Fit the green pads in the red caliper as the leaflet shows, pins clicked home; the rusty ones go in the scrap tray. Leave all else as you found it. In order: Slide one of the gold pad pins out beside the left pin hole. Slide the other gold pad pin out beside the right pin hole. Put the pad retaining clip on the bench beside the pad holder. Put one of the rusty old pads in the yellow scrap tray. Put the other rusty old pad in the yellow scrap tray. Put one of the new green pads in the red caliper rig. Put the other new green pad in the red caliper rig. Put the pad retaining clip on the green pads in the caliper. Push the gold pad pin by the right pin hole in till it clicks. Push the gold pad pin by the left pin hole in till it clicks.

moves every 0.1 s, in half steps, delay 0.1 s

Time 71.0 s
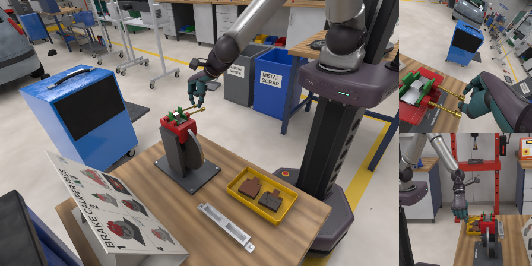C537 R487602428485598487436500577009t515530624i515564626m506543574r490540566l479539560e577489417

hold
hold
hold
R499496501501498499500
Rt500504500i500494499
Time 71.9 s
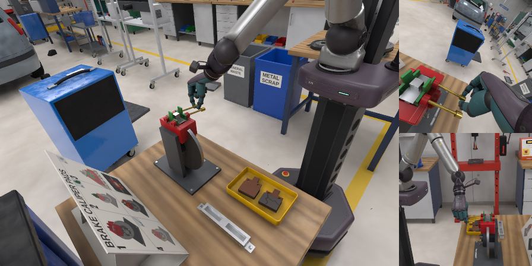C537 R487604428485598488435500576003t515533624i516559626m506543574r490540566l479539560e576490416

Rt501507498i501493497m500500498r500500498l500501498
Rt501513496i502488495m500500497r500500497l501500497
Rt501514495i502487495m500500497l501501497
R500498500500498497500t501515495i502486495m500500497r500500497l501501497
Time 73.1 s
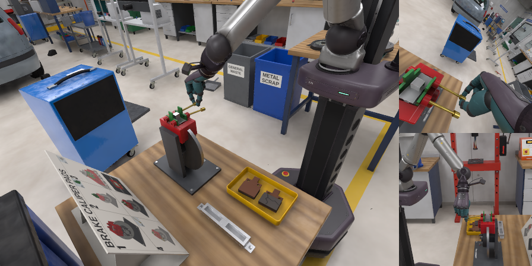C537 R487600428498600498436500577001t515535624i516557625m507544566r490541558l478541553e574491419

R479496479
R478498477t501510497i502489496m500501499r500501499
R482496481t500504499i500496499m500501500r500501500
R487498487t500499500i500501500m500500501r500500501
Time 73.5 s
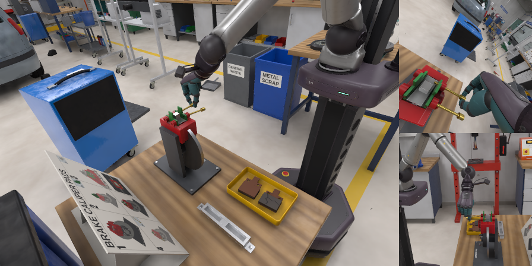C537 R483600425500600500436500577001t515535624i516557625m507545564r490541556l478541552e572492419

R492498491t501497500i500503500r500499501
hold
hold
Ri499502500m500500501r500500501l500500501
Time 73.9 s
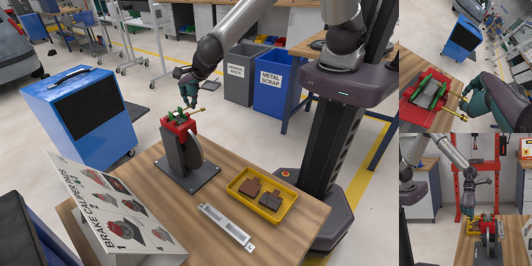C537 R482600423500600500436500577005t515532624i516560625m507544565r490541557l478541552e570493418

Rm500499505r500499503l500499504
Rt500499500i500502500r500499506l500499503
R504498504i500501500m500500504l501497504
R518498519500492500500i500501500m499501504r500500502l501499503
R534500534500484500500t500503500i500496500m499500505r500501504l501499504
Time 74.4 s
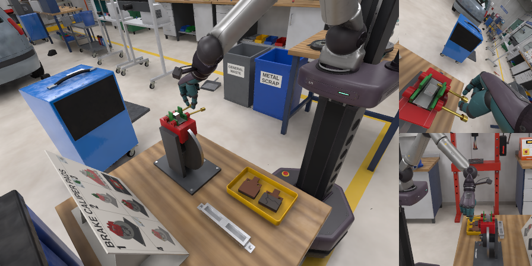C537 R482600423500600500436500577007t515531624i516563625m507543570r490540563l478540555e571493418

R538500533
R534502523499490501500m500500502l500500502
R520502506t499503500i500496500
R510502496i500496500
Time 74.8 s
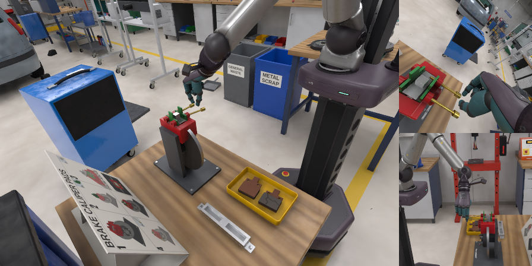C537 R487600427500600500431500572003t515534624i516559625m506543574r491540566l479539559e574490420

R497500489t500503500i501496500
R486498480t500503500i500495500
R475498474i500496500
R469498469t500503501i500496500
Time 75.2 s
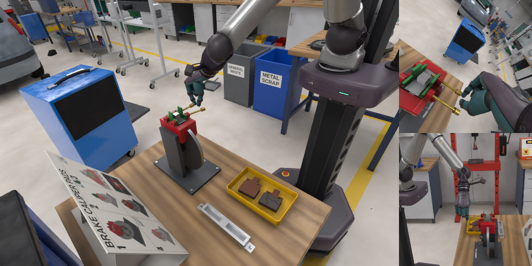C537 R487600426500600500430500572000t515537624i516555626m506544574r491540566l479539560e574490420

R462498461t500503500
R462500459t500504500
R460500453t500502499i501494498
R464502457t501506498i502489497m500500498r500500498l500500499
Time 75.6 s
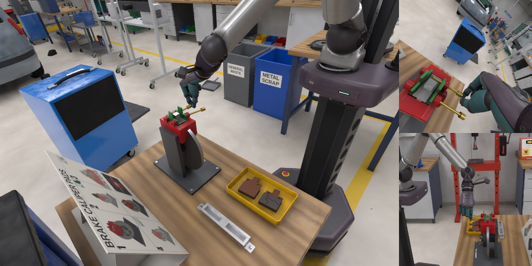C537 R483600423500600500431500572000t515540624i516554626m506544574r491540566l479539560e571493418

R472500466t502511496i503485494m500500497r500500497l500500497
R483500477t501513495i503482493m500500497l501500497
R499500493m500500497r499500497
R510500502m500500497r499500497l501501497
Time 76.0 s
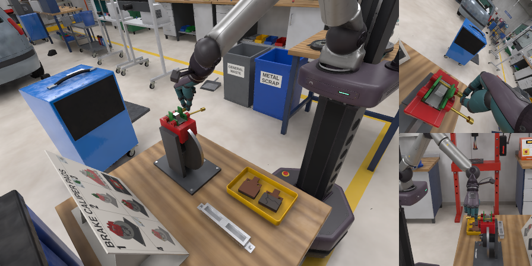C537 R479600419500600500431500572000t515542623i518552626m506544572r491540564l479539557e569495416

R508498500m500500497r500500497
Ri497485494m500500497r500500497l500500498
R506498497500498500500i497486494m500500497r500501497l500500498
R503498497m500500497l500500498
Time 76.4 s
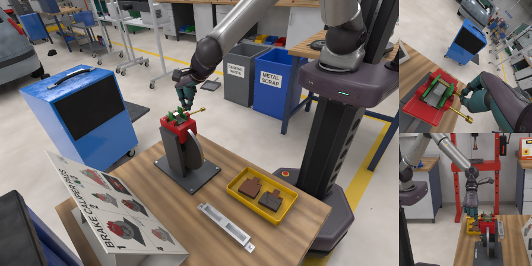C537 R480600419500600500431500572000t515543623i523550626m506544568r490540560l479540554e570494417

Rt502511496m500500497r500501497l500501498
Rt502508498i496491496m500500497l500501498
Rt502503499i496495498
R504488501497502503500t502499500i497499500m500500501r500500501l500499501
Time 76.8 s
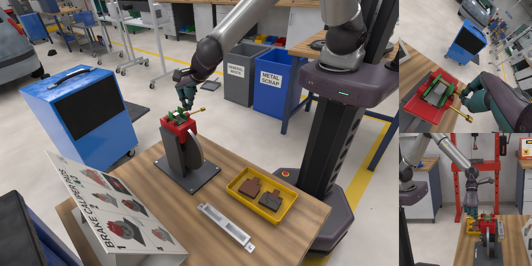C537 R480600419500600500430500572000t513543623i521549625m506544564r490541557l478540552e570494417

R510478504493504507500t503492500i499509501m500500506r500499504l500499503
R531474509490506513500t502487500i498515501m500498508r500499508l501499507e537470515
R554480512486508517500i498517501m500499508r500499506
R573502515483508520500t500493501i498512500m500501505r500500504
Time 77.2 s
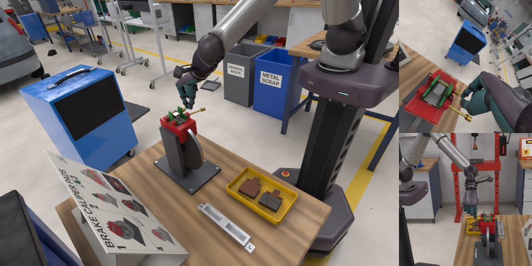C537 R481598419497600497431500573000t514535624i517556627m506543569r490540561l478539555e572492418

R576522515483508517500t501498501i499504499m500501502r500500502l500500502
R559536512487506513500m500501501
R537538509
R517528506
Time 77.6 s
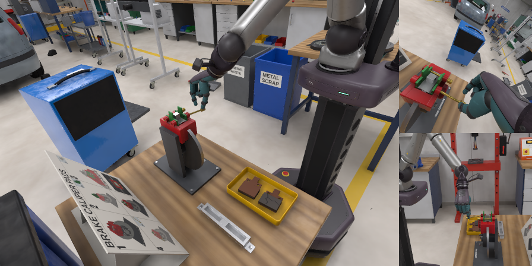C537 R491600421487599489434500575011t514529624i515566626m506543574r490540565l479539559e581488417

R507516504499502501500
hold
hold
hold
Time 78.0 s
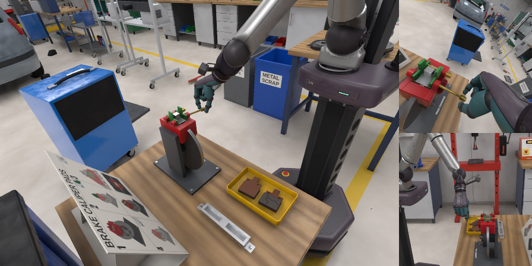C537 R493603421486598488435500576011t515529625i515565626m506544574r490540566l479539559e581489415

hold
Rt500505500i500495500
hold
Rt500505500i500495500
Rt500505500i500495500
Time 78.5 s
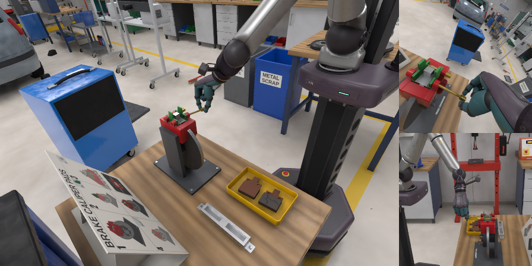C537 R493603421486598488435500576005t515533625i516561626m506544574r490540566l479539559e581489415

Rt500505500i500495500
Rt500501499i500498499
Rt501507497i501493497m500500499
Rt501513495i502487495m500500497r500500497l500500497
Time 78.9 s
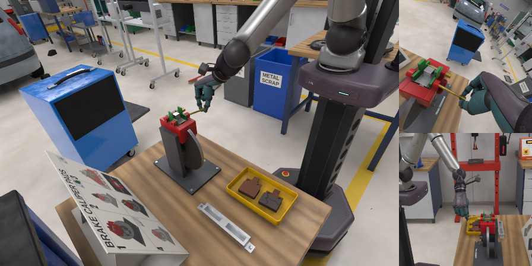C537 R493603421486598488435500576002t515534625i516559626m506544574r490540566l479539559e581489415

Rt502516494i503484494l501500497
Rm500500497r500500497
R501498501501500499500t502515495m500500497r500500497l501501498
R500494500506500494500m500500497l500500498
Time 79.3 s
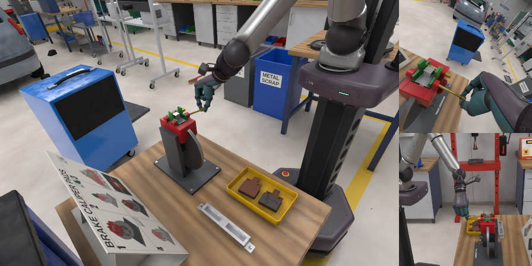C537 R493603421486598488435500576000t515536624i516558625m506544571r490540562l479539556e581489415

R500490500510500487500m500500497r500500497l500500498
R499484499514502483500m500500497r500500497l500500498
R500484497516502479500
R501484499516502482500m500500497r500501498l500501498
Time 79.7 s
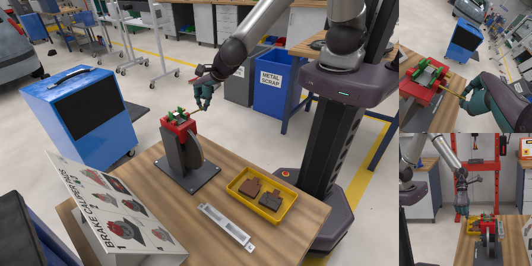C537 R493602421492599493436500576000t515536624i516558625m506544567r491540559l479540554e580489416

R497488494513500485500
R489492489m500500497r499501498
R482496481
R478496477m500501498r499501499l500501499
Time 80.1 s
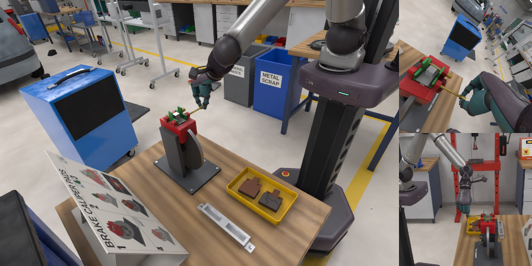C537 R492600420500600500436500577000t515536624i516558625m506544564r490541557l479541552e578490416

R479496479t501507498i501492498m500501500r500501500
R482496484t499500500i500499500m500500501r501500501l500500501
Rt500498500i500502500l500499501
Rt501496500i500503499
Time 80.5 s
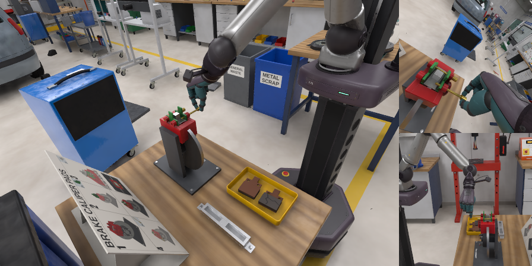C537 R489600417500600501436500577002t513535624i516559626m507545563r490541557l478541552e575492415

hold
hold
Ri499502500m500498503r499499502l501499502
Rt500499500m500498504r500498503l501498503
Rm500500507r500499506l501499505
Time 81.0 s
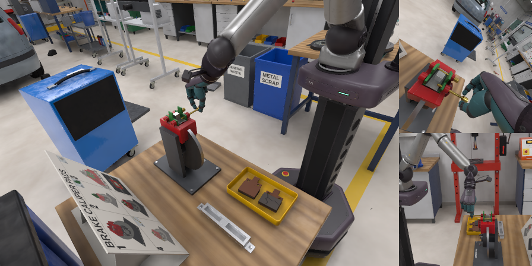C537 R489600416500600500436500577006t515532624i516562625m507544565r491541558l478540553e575492415

R510500510500496500500m500501506
R527500527500488500500l500500503
R536500534499484499500t500503500i500497500m500500504r499501503l500500503
R536500529l500500502
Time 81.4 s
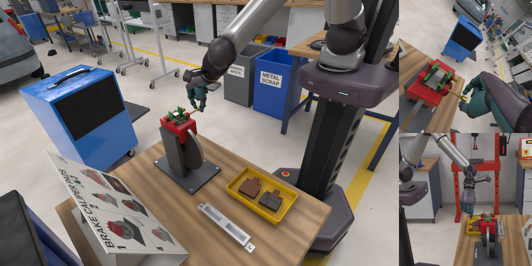C537 R490600417500600500434500575007t515531624i515563625m507544572r491540564l479539558e576491415

R527500513t500503500i500496500
R514502500t500503500i500496500
R502500490i500496500
R492500486t500503500i500496500
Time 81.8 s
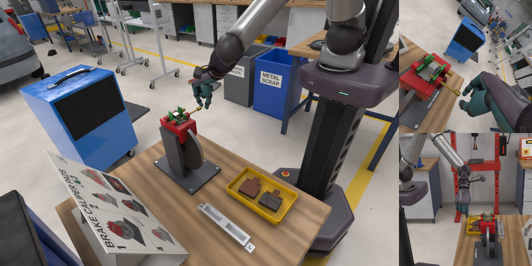C537 R494600421500600500430501572002t515535624i516559625m507543574r490541566l479539560e579488418

R482500479t500503500i500496500
R472500471t500503500i500496500e479514493
R465500464t500503501i501495500e475518491
R461500460499498501500t500503500i501494499
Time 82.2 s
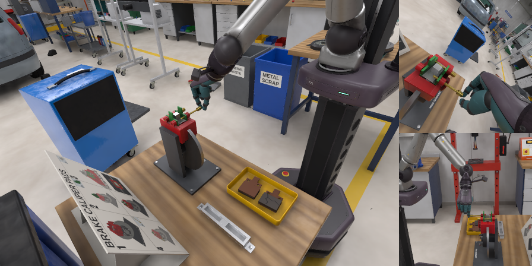C537 R492600418501600500431500572000t515538624i516556626m507543574r490541566l479539560e578490417

R460500456t500504500
R460500453t500504499i501493498
R467500460t501508497i502488496m500500498r500500498l500500498
Rt502513495i503483494m500500497r500500497l501500497
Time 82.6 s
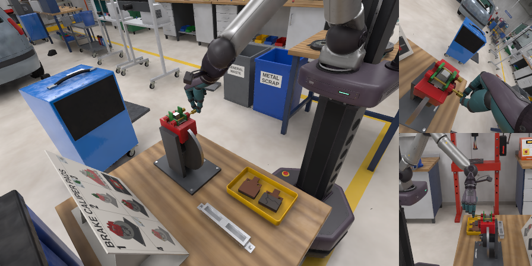C537 R487600414501600500431500572000t515541624i516555626m507543574r490541566l479539560e574493415

R492500486t502513495i503482493m500500497
R506500500m500500497r500500497l501501497
R513500504m500500497r500500497
Rm500500497l500500498
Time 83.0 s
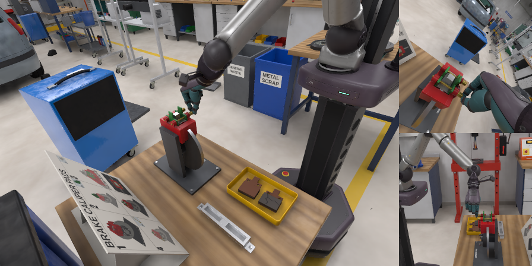C537 R485600412500600500430500572000t514543623i516553626m507543571r490540563l479539557e573494414

Rm500500497r500500497l500500498
Rm500500497l500500498
Rm500500497r500501497l500501498
Rm500500497l500501498
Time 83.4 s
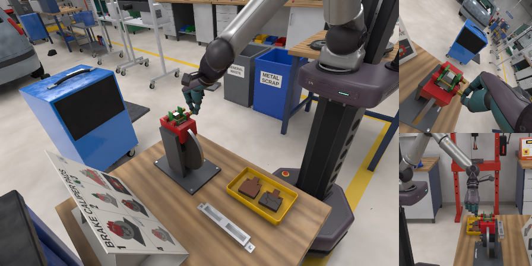C537 R486600412500600500430500571000t514543624i516552626m507543567r490540559l479540554e574493415

Rm500500497r500501498
Rm500501498r500501498l500501499
Rt501504499i501492498m500501497r500501498l500501498
R501500504t501501499i501496498m500501500r500501500l500501500
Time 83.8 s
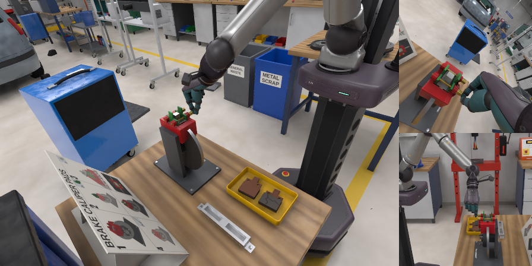C537 R486600412500600500430500571000t514543624i517552626m507544563r490542556l478541552e574493415

Rt501501499i501496499m500500502r500500502l501499502
Rm500500504r500500503
R501498504m500499504r500500503l501499502
Rr500500502l500500502
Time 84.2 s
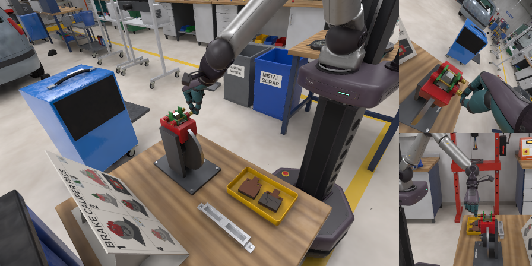C537 R486600412500600500430500571000t515541624i517552626m507544565r490542558l479541553e574493415

hold
Rm500500501l500500501
R503496503
R507486507
R514470514t501502499
R525442523t500495500i499504501m500500502r500499502l500499501
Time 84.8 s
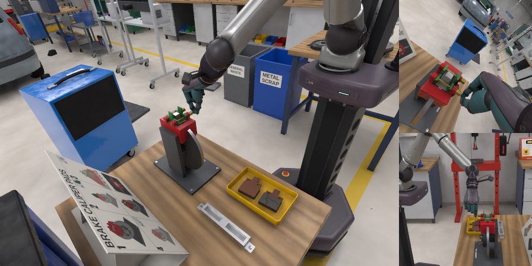C537 R487600413500600500430500571000t515540624i517552626m507544568r490542560l478541555e574492415

R535414530t500482501i498519502m500500504r500500502l500500502
R542396534t500474500i498528500m499500506r499501503l500500503
R545392534i499524499r499500503
R539408529r500500502
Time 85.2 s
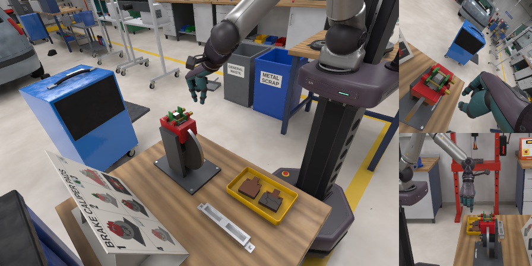C537 R491589416500600500430500571015t515525625i515567628m506543572r490542562l478540557e582486421

R531430523t500496500m500500501l500500501
R520458514i500501499r500499501
hold
Rr500499501l501499501
